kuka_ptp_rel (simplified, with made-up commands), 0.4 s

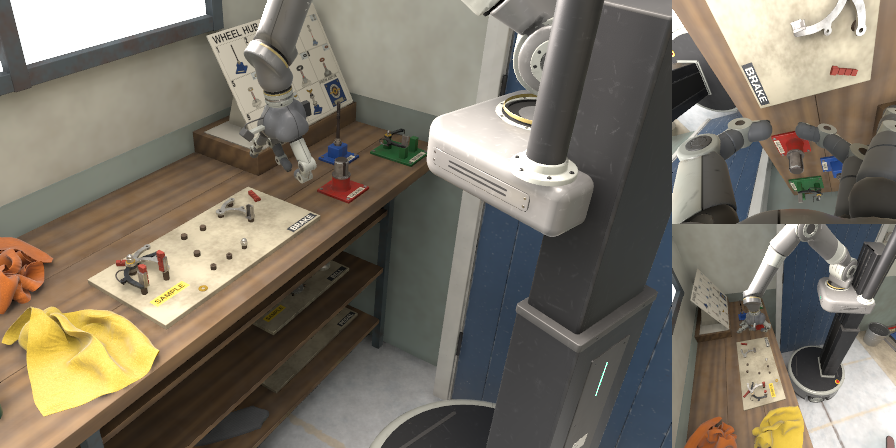R joints -36 49 -16 105 -2 38 11, 541 163 107, -2 -16 -99, 100 -5 -1, 28, tips 0 -27 158, 30 125 157, 0 25 160, -30 122 159. Torso joints 912. Base. Camera -490 849 768, 66 -52 -54, -61 -80 2

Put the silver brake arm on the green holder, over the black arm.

PTP_REL {A1 -5.53, A2 5.82, A3 2.41, A4 -8.43, A5 -5.77, A6 1.34, A7 -5.12}
GRIP(28.4)
SET_torso({t1 0.8})
